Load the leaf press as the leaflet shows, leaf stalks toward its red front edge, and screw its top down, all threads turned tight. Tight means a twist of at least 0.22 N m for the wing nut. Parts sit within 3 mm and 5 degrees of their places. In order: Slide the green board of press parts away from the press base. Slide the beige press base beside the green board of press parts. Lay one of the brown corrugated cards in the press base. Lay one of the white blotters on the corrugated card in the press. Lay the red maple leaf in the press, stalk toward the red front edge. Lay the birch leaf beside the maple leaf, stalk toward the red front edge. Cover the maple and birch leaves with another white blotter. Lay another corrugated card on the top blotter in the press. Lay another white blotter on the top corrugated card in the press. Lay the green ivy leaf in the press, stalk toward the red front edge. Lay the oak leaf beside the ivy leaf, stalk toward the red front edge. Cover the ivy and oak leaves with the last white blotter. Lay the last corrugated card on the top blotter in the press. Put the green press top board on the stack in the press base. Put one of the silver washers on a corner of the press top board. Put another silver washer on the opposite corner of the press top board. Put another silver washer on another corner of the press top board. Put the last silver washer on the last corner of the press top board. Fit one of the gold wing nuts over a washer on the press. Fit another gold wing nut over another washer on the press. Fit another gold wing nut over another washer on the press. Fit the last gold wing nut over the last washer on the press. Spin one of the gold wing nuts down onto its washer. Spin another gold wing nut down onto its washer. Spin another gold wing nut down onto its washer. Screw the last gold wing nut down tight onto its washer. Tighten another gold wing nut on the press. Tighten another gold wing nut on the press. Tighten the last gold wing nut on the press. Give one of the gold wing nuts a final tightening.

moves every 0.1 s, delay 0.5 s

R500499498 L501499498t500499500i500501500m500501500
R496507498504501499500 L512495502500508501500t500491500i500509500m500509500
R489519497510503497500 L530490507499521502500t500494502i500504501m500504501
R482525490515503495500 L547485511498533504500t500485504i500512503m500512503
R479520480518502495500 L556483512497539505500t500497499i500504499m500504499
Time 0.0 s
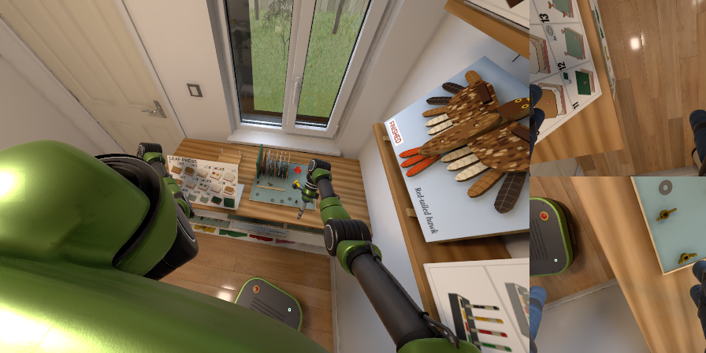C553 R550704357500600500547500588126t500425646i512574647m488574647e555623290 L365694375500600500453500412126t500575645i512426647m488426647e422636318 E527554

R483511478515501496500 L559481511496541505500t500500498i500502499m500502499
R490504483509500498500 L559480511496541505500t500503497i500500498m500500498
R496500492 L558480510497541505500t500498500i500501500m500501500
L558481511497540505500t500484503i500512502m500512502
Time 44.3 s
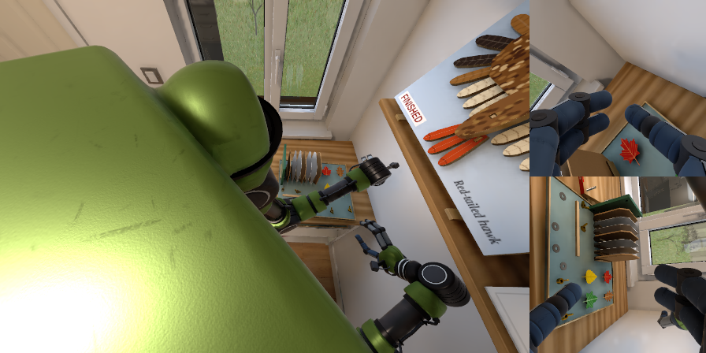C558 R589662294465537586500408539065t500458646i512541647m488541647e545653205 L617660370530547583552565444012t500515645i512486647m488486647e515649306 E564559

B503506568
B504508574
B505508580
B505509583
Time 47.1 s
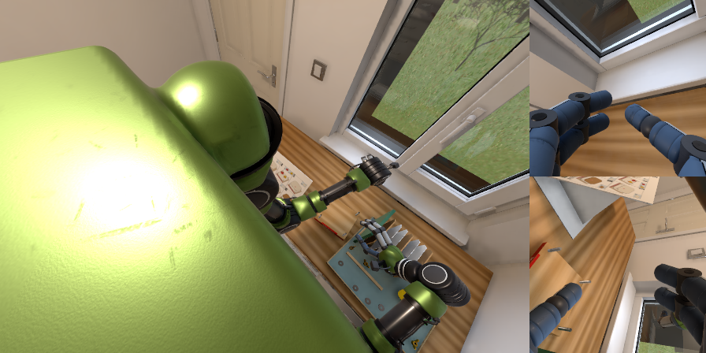C558 R587663293464537586500408540065t500458646i512541647m488541647e543652201 L615662368530548582552564444012t500515645i512486647m488486647e512649303 E564559

R499526499e501527501 L499526499e501527500
R500526499e501527501 L499526499e501527500
R500526499e501527501 L499526499e501527501
R500526500e501527501 L499526500e501527501
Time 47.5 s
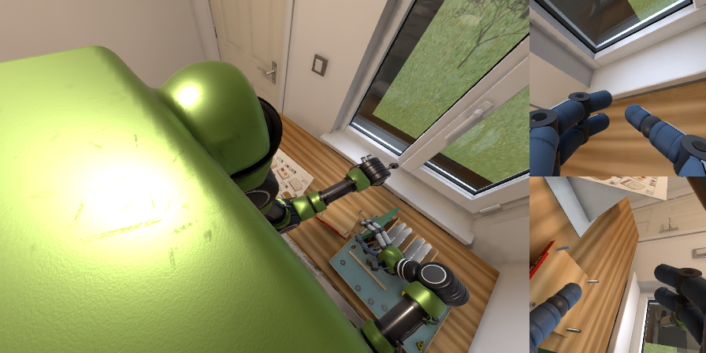C558 R587665293464537586500408540065t500458646i512541647m488541647e542653201 L615663368530548582552564444012t500515645i512486647m488486647e512649302 E564559

R499526500e501527501 L499526500e501527501
R499526500e501527501 L499526500e501527501
R499524499e501527501 L499523499e502526501
R499519499e502525502 L499518499e503525501
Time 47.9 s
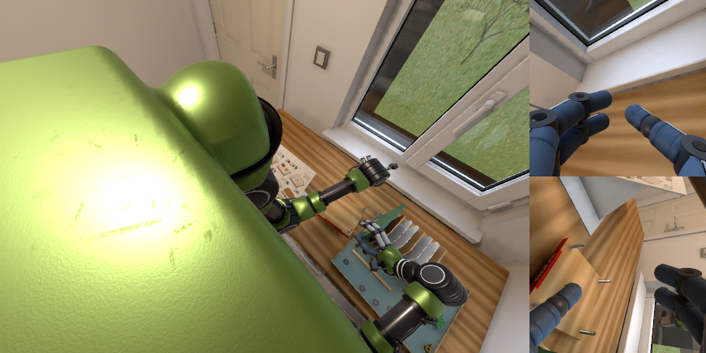C558 R587665293464537586500408540065t500458646i512541647m488541647e542653201 L615663368530548582552564444012t500515645i512486647m488486647e512649302 E564559

L500510499
hold
hold
hold
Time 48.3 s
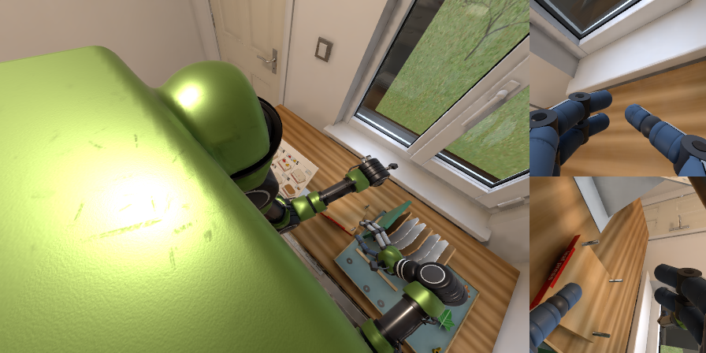C558 R587664293464537586500408540065t500458646i512541647m488541647e542652201 L615663368530548582552564444012t500515645i512486647m488486647e512648302 E564559

hold
hold
E494500
E474499
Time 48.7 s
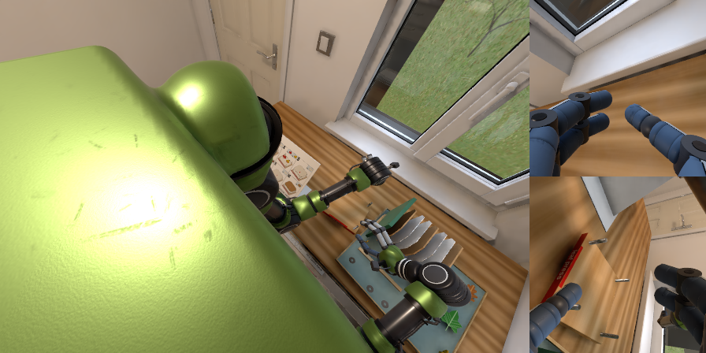C558 R587663293464537586500408540065t500458646i512541647m488541647e543653201 L615661368530548582552564444012t500515645i512486647m488486647e513649303 E564559

E443499
E408499
E378499
E357499
E350499
E355499
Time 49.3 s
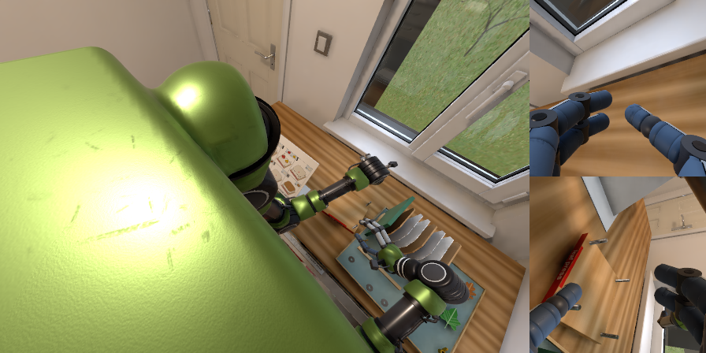C558 R582663300457537583497408540065t500458646i512541647m488541647e545653205 L604661378523548585556564448012t500515645i512486647m488486647e507649304 E560559

E374499
E404499
E441500
hold
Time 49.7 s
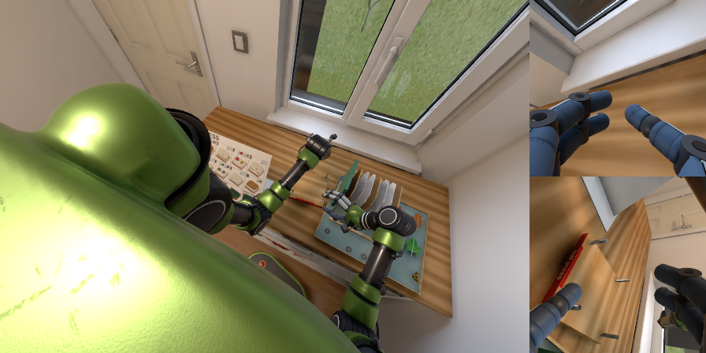C558 R538663335421537549477408533065t500458646i512541647m488541647e555653234 L517661413477548585575564484012t500515645i512486647m488486647e471649299 E529559

hold
hold
hold
hold
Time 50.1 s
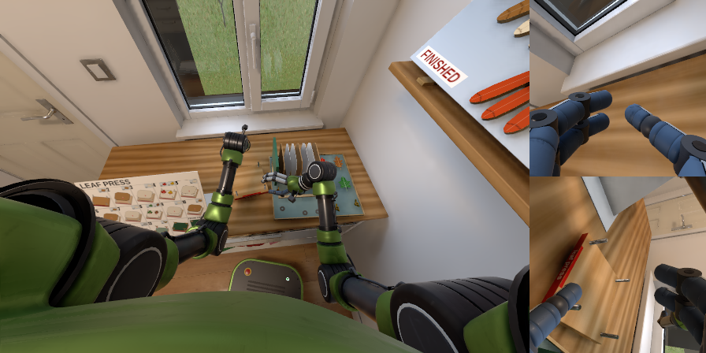C558 R491663343408537509465408519065t500458646i512541647m488541647e550653260 L438661403442548566574564519012t500515645i512486647m488486647e446649282 E503558

hold
R523504503505499497500 L521488505496498494500
R547508507510497493500 L542477511492496488500
R567510512514496490500 L560467517488494483500
